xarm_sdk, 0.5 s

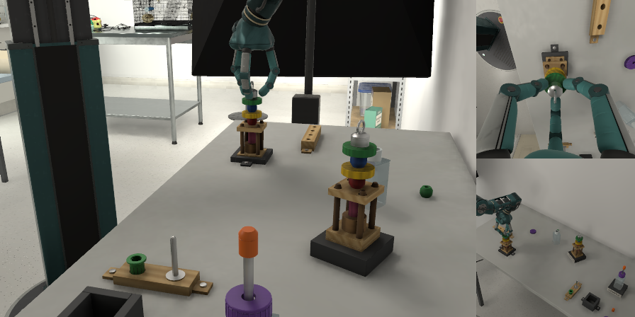R 402 346 163, 0 0 -100, 97 23 0, 29, tips 0 -23 152, 20 11 153, -20 11 153. Base. Camera 1336 -190 372, -83 44 -33, 47 88 -1
arm.set_servo_cartesian([402.3, 345.6, 162.5, -179.8, -0.2, 103.0])
arm.set_gripper_position(169)
arm.move_thumb(0.0, -23.2, 152.4)
arm.move_index(19.9, 11.5, 152.6)
arm.move_middle(-19.8, 11.5, 152.6)
base.move(0.0, 0.0, 0.0)

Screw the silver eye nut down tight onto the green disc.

arm.set_servo_cartesian([402.4, 345.9, 162.5, -180.0, -0.6, 101.7])
arm.set_gripper_position(107)
arm.move_thumb(0.0, -18.2, 152.4)
arm.move_index(14.9, 8.5, 152.6)
arm.move_middle(-14.8, 8.5, 152.6)
base.move(0.2, 0.0, 0.0)
